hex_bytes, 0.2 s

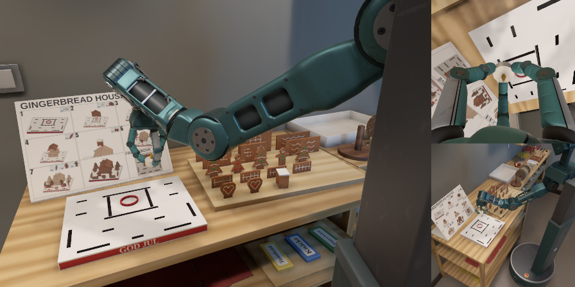R -183 323 742, -2 100 2, -51 1 -86, 32, tips 0 -23 152, 21 12 152, -22 13 152. Base. Camera 448, -1 36 93, 100 2 0

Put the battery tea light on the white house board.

74BA358F97F18407BBE1C800800800800800800800800800800800800
